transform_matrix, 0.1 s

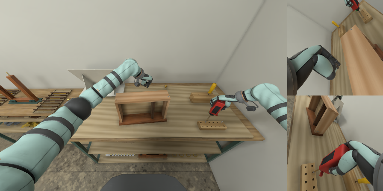R 478 -446 217, -2 8 -100, 72 69 4, 36, tips 3 15 103, 18 62 105, 5 65 106. L 599 -26 283, 16 3 -99, -46 89 -5, 0, tips 18 -37 68, 15 -40 105, 5 -37 63. Base. Head 0 42. Camera 87 -3 683, 73 0 -68, 0 -100 0
right matrix: -0.696 0.718 -0.018 0.478 0.715 0.695 0.075 -0.446 0.066 0.040 -0.997 0.217; gripper: 0.036; thumb: 0.003 0.015 0.103; index: 0.018 0.062 0.105; middle: 0.005 0.065 0.106
left matrix: -0.876 -0.456 0.158 0.599 -0.458 0.888 0.027 -0.026 -0.153 -0.049 -0.987 0.283; gripper: 0.000; thumb: 0.018 -0.037 0.068; index: 0.015 -0.040 0.105; middle: 0.005 -0.037 0.063
base: 0.000 0.000 0.000
head: -0.001 0.732

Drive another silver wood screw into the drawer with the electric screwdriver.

right matrix: -0.696 0.718 -0.016 0.478 0.715 0.695 0.074 -0.445 0.064 0.040 -0.997 0.221; gripper: 0.021; thumb: 0.005 0.038 0.098; index: 0.017 0.049 0.102; middle: 0.004 0.053 0.103
left matrix: -0.876 -0.456 0.158 0.598 -0.458 0.888 0.026 -0.026 -0.153 -0.050 -0.987 0.283; thumb: 0.018 -0.037 0.067
